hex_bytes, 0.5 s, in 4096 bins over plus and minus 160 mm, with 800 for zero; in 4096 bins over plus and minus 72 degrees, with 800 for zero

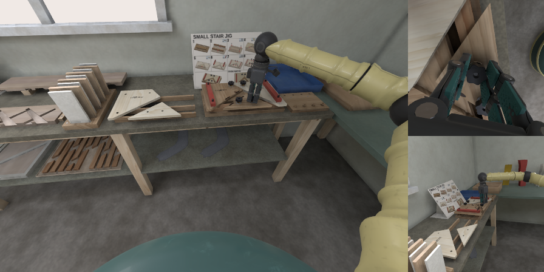R 241 425 696, 1 100 0, -40 0 -92, 28. Base. Head -2 45. Camera 495, 0 71 71, 100 0 0

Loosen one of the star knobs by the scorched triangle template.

8008008008067FF328D33800800800800800
